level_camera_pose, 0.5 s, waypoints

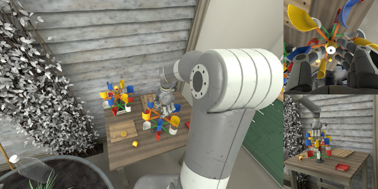R 133 602 503, 0 100 0, 56 0 -83, 32, tips 0 -29 176, 30 27 178, 0 27 178, -30 27 178. Base. Camera 842, 0 68 74, 100 0 0
R533651376500600500556500417032t500500500i500500500m500500500r500500500 B500500500

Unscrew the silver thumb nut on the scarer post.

R533651376500600500557500418023t500505500i500495500m500496500r500495500
